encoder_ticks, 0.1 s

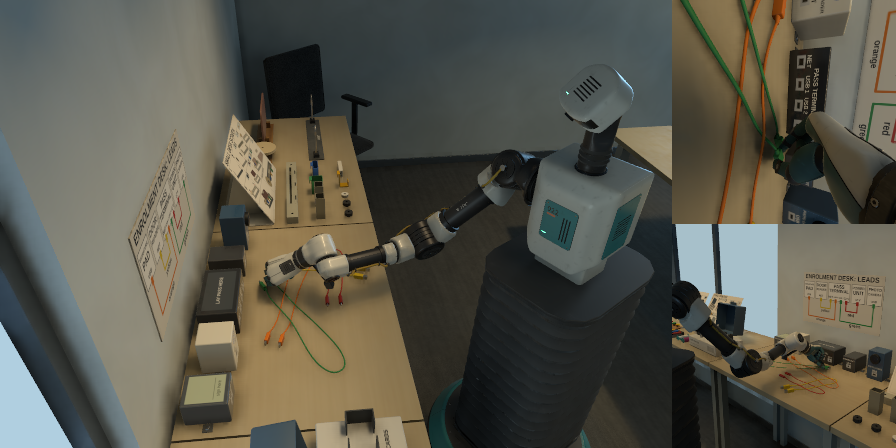R joints 28 28 66 -8 -47 -18, 571 -579 27, 3 -70 -71, 100 6 -2, 4, tips 15 33 124, 16 60 126, 6 44 66, -9 40 58, -21 41 53. Torso joints 305. Base. Camera 1054 489 1048, -46 -68 -58, -82 57 -1
2369,2363,2800,1957,1511,1844,4,15,33,124,16,60,126,6,44,66,-9,40,58,-21,41,53,305,0,0,2048

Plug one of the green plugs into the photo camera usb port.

2328,2397,2905,2062,1488,1753,0,16,39,123,17,55,125,6,44,63,-10,41,57,-21,41,52,305,0,0,2048
